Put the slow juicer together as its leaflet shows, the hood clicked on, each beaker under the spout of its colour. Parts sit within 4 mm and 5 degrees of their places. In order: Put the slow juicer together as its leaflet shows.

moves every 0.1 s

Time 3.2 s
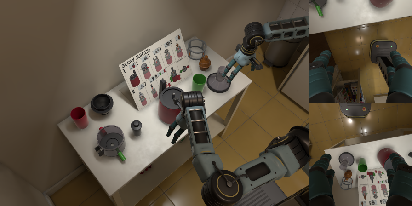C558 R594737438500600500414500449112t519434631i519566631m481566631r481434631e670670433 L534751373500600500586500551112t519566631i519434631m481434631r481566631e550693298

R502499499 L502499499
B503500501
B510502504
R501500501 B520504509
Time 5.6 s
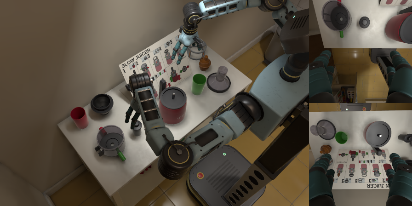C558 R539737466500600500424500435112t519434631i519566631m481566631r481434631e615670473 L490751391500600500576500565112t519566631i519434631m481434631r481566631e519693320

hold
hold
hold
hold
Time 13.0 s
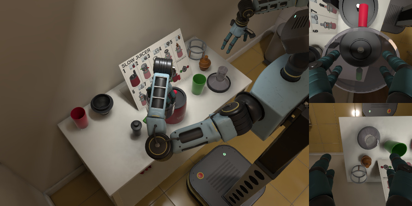C558 R606763506500600500424500435112t519434631i519566631m481566631r481434631e680689503 L512758417499600500577501436084t518551632i519451632m481452632r481550632e508724343

L549485518500517499500m500463485r500526491e491491529
L535490513t501525491i500469488m500462484r500527491e493490521
L520494507t501526490i500468487m500461483r500528490e496494513
L510497503t501527490i500467487m500459482
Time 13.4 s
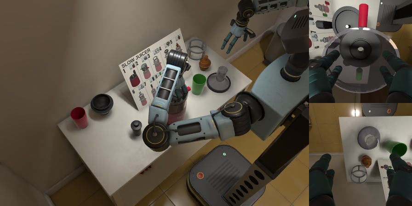C558 R606763506500600500424500435112t519434631i519566631m481566631r481434631e680689502 L523755422499600500569500428084t518550632i519451632m481452632r481550632e506721350

Li500466487m500458482r500529490
Lt501528490i500465486m500457481r500530489
Lt501529489i500464485m500456480r500531488
Lt501530489i500464485m500456479r500532488
L502499505t501531488i500463484m500455478r500532487
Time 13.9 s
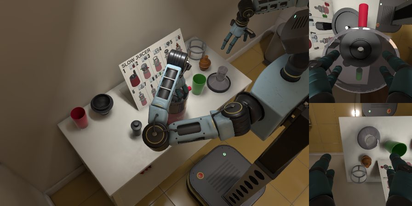C558 R606763506500600500424500435112t519434631i519566631m481566631r481434631e680689502 L524755422500600500569500428084t518550632i519450632m481451632r481550632e505721351

L503499515i500462483r500533487
L505499528t501532488i500461483r500534487
L507499538t501532487i500460482m500454478r500535486
L508501541t501533487r500535485
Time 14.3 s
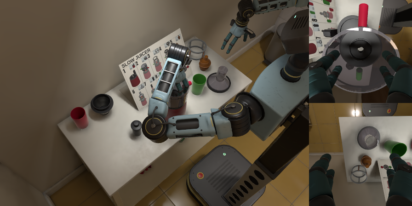C558 R606763506500600500424500435112t519434631i519566631m481566631r481434631e680689502 L525755432500600499569500428084t518550632i519450632m481451632r481550632e505723360

L508503539i500459481m500454477r500536485
L506508530i500458480r500537484
L505513517i500457479
L502517507t501534487i500456479r500538483
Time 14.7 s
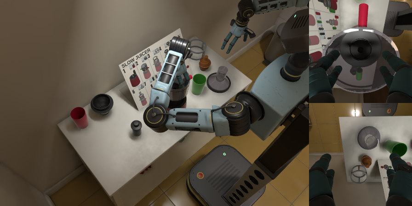C558 R606763506500600500424500435112t519434631i519566631m481566631r481434631e680689502 L526758442500600499569500428084t518550632i519450632m481452632r481550632e506725371

L501519501r500539482
L500520499t501534486i500456478m500453477
L500519499i500455478r500540481
L501515499r500541481
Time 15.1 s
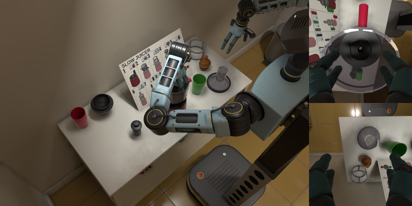C558 R606763506500600500424500435112t519434631i519566631m481566631r481434631e680689502 L526766442500600500569500428084t518551632i519450632m481452632r481551632e507727370

Lr500541480
Lr500542479
hold
Lr500543478
hold
L500500499t502534486
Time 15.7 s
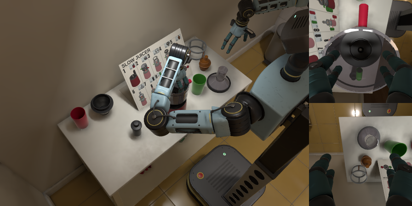C558 R606763506500600500424500435112t519434631i519566631m481566631r481434631e680689502 L527767442500600500569500428084t518551632i519450632m481452632r481551632e507728370

L500505499m500453477
L500511499
L501514499
L501514499
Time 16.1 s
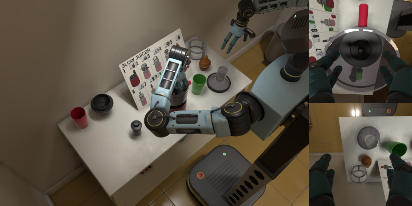C558 R606763506500600500424500435112t519434631i519566631m481566631r481434631e680689502 L527770442500600500569500428084t519551632i519451632m481452632r481551632e507729369

L501512498r500544478
L501510498
L501508499t502533486
L500506499i500454477
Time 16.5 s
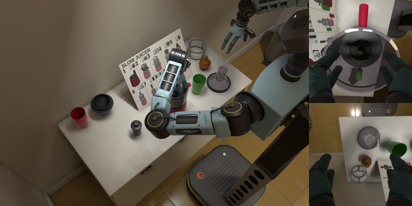C558 R606763506500600500424500435112t519434631i519566631m481566631r481434631e680689502 L527775442500600500569500428084t519551632i519451632m481452632r481551632e508731369

L500504499
hold
hold
L501500499t501514495i500479493m500478493r500520493
Lt500497499i500495498m500494498r500500499
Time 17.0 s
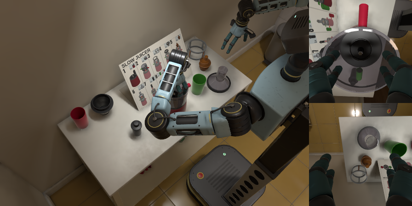C558 R606763506500600500424500435112t519434631i519566631m481566631r481434631e680689502 L527776442500600500569500428084t519551632i519451632m481452632r481551632e508731368

Lt500498499i500500499m500499499
L500499499t500497499i500502499m500501499r500498499
L500489499t500496500i500504500m500503500r500497500
L501478499i500505500m500504500r500496500
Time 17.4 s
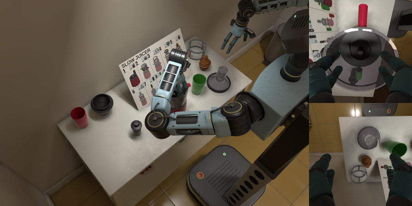C558 R606763506500600500424500435112t519434631i519566631m481566631r481434631e680689502 L527775442500600500569500428078t518547631i519452631m481453631r481548631e508731369

L501467499t500492500i500511500m500511500r500489500
L501463499t500479498i500532496m500532496r500468496e494478506
L500467499t500495500i500509500m500508500r500492500e493474505
L500474499t500507500i500492500m500492500r500508500e494475504
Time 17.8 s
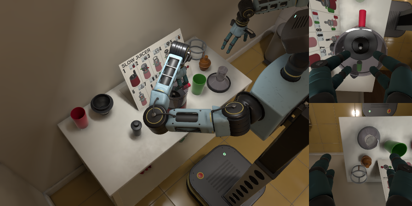C558 R606763506500600500424500435112t519434631i519566631m481566631r481434631e680689502 L527763442499600500569500428046t518534631i519471631m481471631r481529631e506725370

L500484499e496484502
Lm500488500
hold
hold
hold
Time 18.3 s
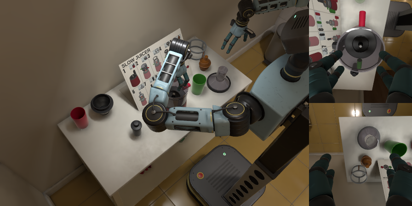C558 R606763506500600500424500435112t519434631i519566631m481566631r481434631e680689502 L527760442500600500569500428071t518544631i519456631m481456631r481544631e505720370

hold
hold
hold
L500500498
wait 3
B500500501
B499500508
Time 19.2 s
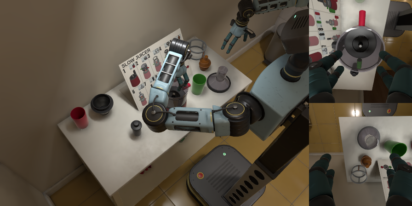C558 R605763506500600500424500435112t519434631i519566631m481566631r481434631e680689502 L526760442500600500569500428071t518544631i519456631m481456631r481544631e505720370

B497501522
B494502538
B491503552
B490503562
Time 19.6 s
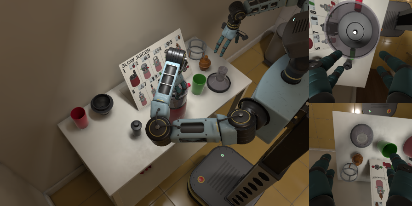C558 R595763501500600500431500428112t519434631i519566631m481566631r481434631e669689505 L522760430500600500576500435071t518544631i519456631m481456631r481544631e508720356

B489503569
B489503572
B489503571
B489502566
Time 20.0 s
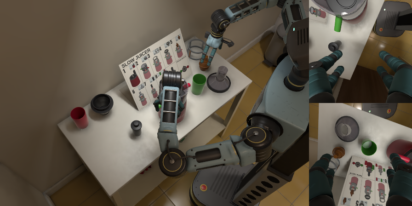C558 R572763485500600500449500414112t519434631i519566631m481566631r481434631e646689507 L518760399500600500589500454071t518544631i519456631m481456631r481544631e519720327

B491502557
B493502545
B495502530
B497501514
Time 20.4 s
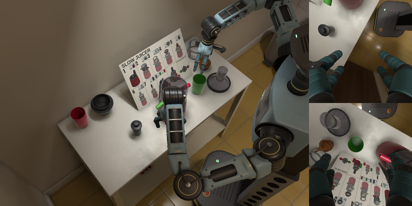C558 R562763476500600500459500409112t519434631i519566631m481566631r481434631e631689505 L519760383500600500594500465071t518544631i519456631m481456631r481544631e530721310

hold
hold
hold
hold
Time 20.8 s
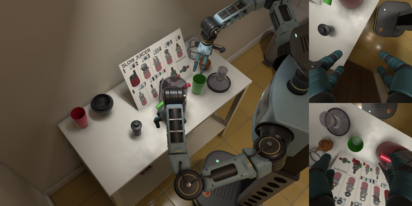C558 R562763476500600500460500408112t519434631i519566631m481566631r481434631e630689505 L519760383500600500594500465071t518544631i519456631m481456631r481544631e531721309

hold
R502501509t500503500i500497500m500497500r500503500e503507502
R503504523t500512500i500488500m500488500r500512500e511514505
R505508540500501501500t500512500
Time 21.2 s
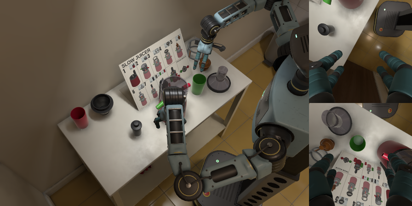C558 R562764480500600500460500408101t519442632i519559632m481559632r481441632e632691506 L519760383500600500594500465071t518544631i519456631m481456631r481544631e531720309

R507511552500503501500t500511500i500489500m500489500r500511500
R508512559501504502500t500511499i500490499m500490499r500510499
R508514561502504502500t500511500i500489500m500489500r500511500
R508515561502504502500t500511500i500489500m500489500r500511500
